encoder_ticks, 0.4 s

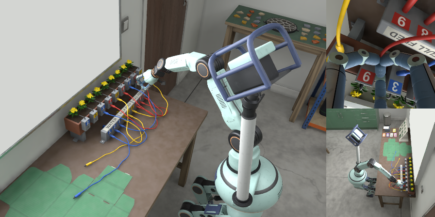R joints 23 29 85 41 21 -139, 651 -230 117, 62 -6 -78, 11 99 1, 0, tips 0 -10 133, 4 3 134, -6 3 133. Torso joints 137. Base. Camera -55 1090 1228, 29 -70 -65, -89 -44 8
2310,2383,3019,2514,2292,469,0,0,-10,133,4,3,134,-6,3,133,137,0,0,2048

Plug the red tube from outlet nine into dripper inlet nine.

2309,2397,2994,2495,2300,490,32,0,16,107,-28,-16,89,22,-13,95,137,0,0,2048
